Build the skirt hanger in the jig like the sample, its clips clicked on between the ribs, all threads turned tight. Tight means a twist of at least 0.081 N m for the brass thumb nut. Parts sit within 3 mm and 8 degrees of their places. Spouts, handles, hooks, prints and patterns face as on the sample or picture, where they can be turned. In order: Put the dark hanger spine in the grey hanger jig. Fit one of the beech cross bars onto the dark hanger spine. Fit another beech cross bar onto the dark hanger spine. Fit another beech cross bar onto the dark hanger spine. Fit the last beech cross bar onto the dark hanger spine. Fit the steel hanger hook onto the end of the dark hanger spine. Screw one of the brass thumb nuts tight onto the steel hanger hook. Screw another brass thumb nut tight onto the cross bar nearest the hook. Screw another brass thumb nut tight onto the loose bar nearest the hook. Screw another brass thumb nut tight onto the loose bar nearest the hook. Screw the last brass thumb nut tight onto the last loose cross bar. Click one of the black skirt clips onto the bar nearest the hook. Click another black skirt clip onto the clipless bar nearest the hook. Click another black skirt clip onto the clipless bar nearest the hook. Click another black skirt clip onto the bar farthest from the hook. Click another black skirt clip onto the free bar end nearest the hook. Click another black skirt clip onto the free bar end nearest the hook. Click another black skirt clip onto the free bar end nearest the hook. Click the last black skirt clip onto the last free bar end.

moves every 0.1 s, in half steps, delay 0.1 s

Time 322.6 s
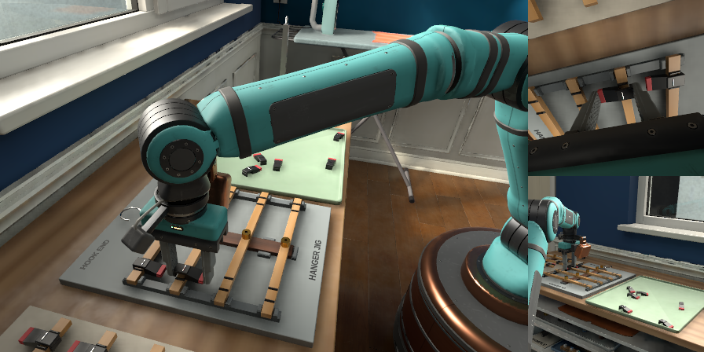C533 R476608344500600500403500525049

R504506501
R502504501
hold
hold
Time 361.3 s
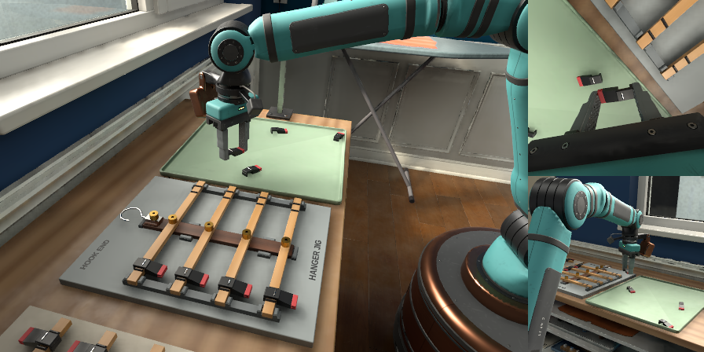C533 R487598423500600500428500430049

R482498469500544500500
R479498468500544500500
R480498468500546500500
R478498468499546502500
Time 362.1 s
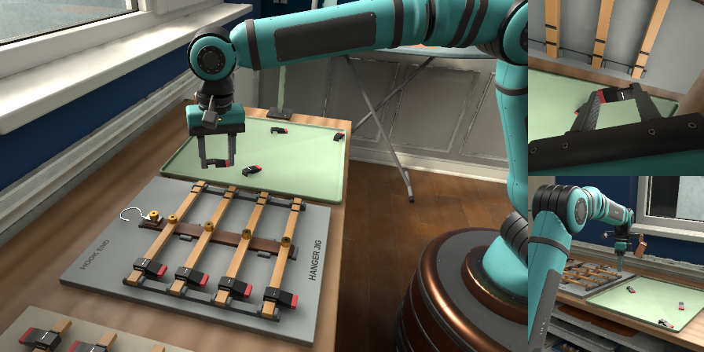C533 R479599411500600500402500480049

R477510463500544500500
R476516463500542500500
R482520468500536500500
R484524477500532500500
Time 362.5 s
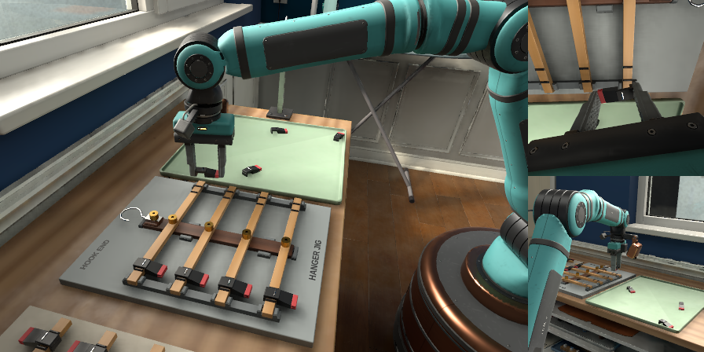C533 R475601404500600500400500508049

R492520489498522500500
R497514494498514502500
R500506500
hold
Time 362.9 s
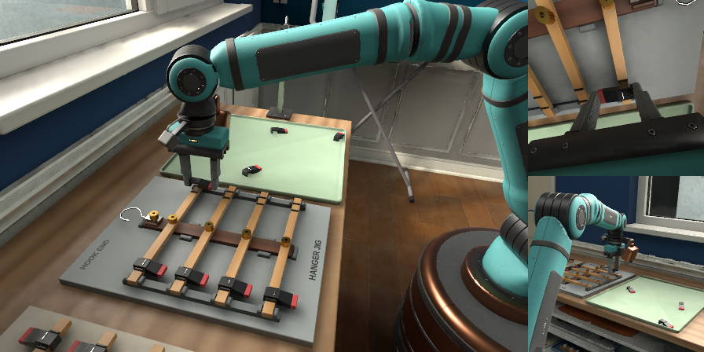C533 R472606401500600500403500523049

R502498501500502500500
hold
hold
R502498501
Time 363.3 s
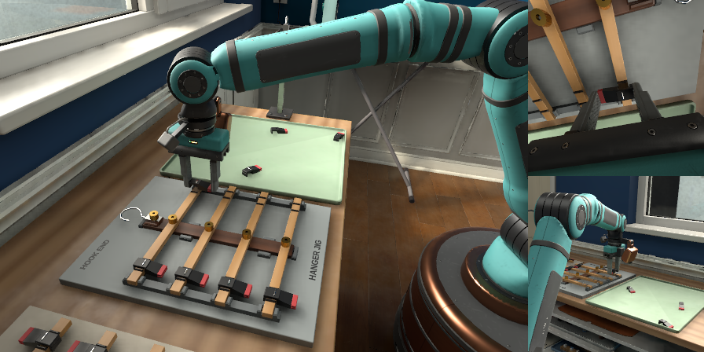C533 R472606401500600500403500525049

R504502501
R504506501
R504506501
R504506501
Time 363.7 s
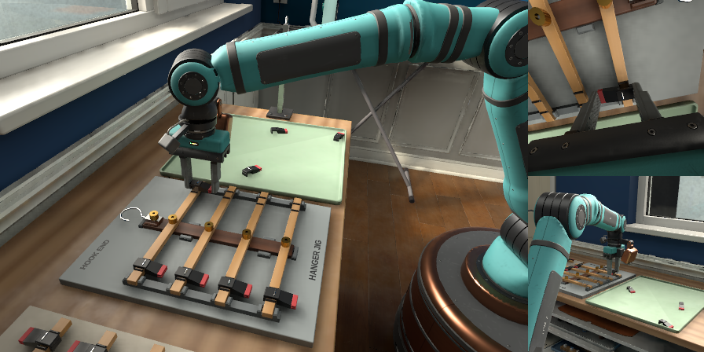C533 R473607401500600500403500525049

R502504501
hold
R498498500
hold
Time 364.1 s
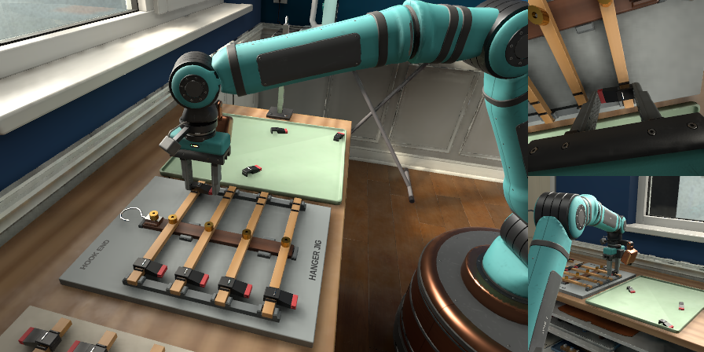C533 R473608401500600500403500525049

R498500500
hold
R502500501
R504502501
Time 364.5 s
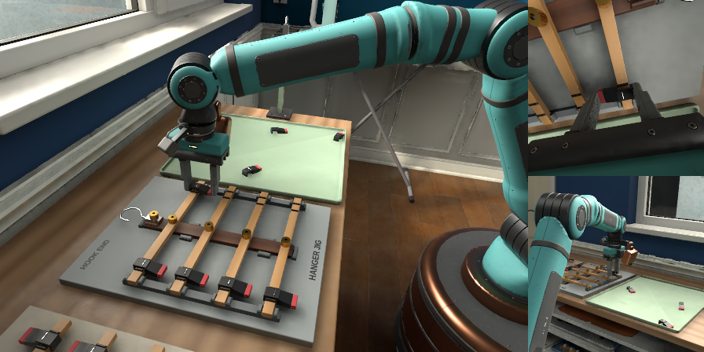C533 R472608401500600500403500525049

R504506501
R502506501
R502504501
hold
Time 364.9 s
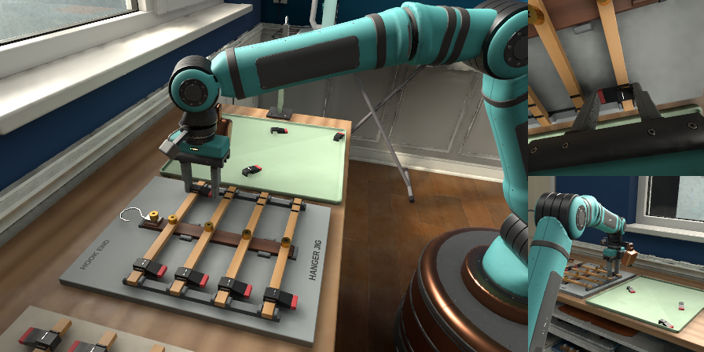C533 R472610401500600500403500525049

R502500501
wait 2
R502510501
R502520501
R502528501
R502536501
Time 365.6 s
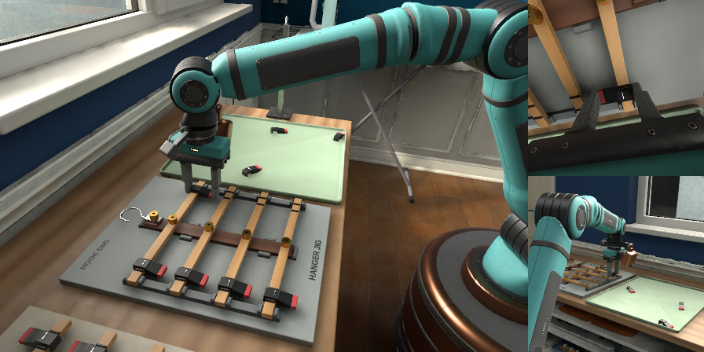C533 R472610401499600500403499525049

R502542501
R502546501
R502548501
R502544501
R502530501
R502512501
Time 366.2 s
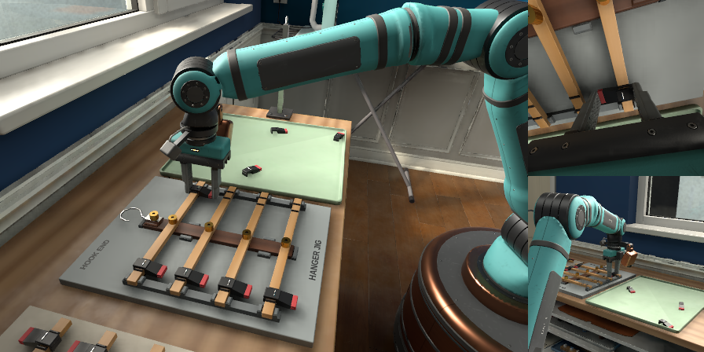C533 R472610401499600500403499525049

R502502501
R502492501
hold
R502490501
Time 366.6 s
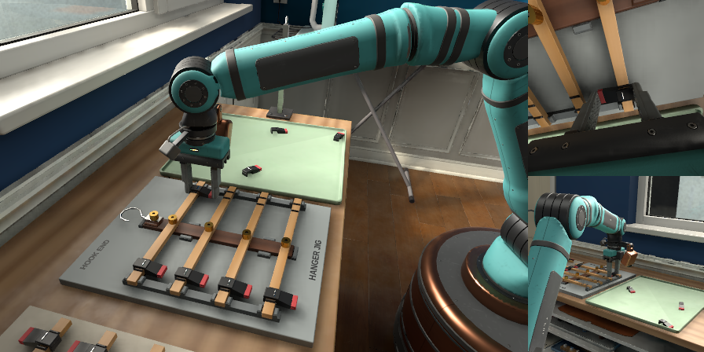C533 R472610401500600500403500525049

hold
hold
hold
R502500500
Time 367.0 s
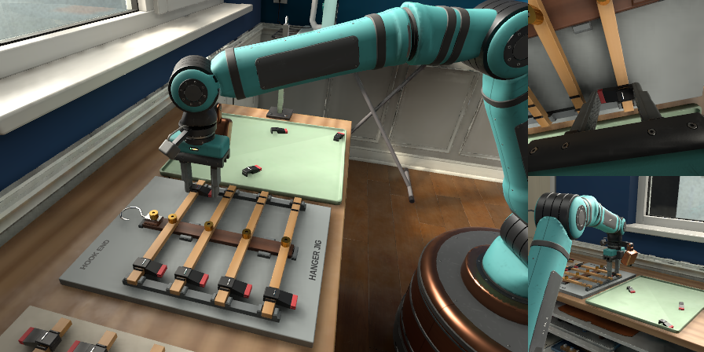C533 R472609401500600500403500525049

R502504500500500500510
R502504501500500500509
hold
hold
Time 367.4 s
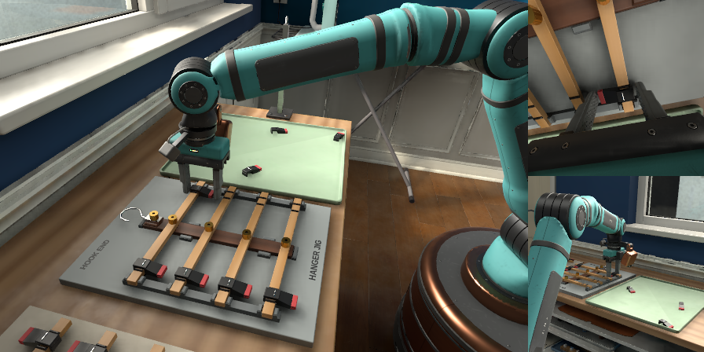C533 R472610401500600500403500525058

R502496501
R502484500
R502470501
R509450510498490500500
R518440522498480500500
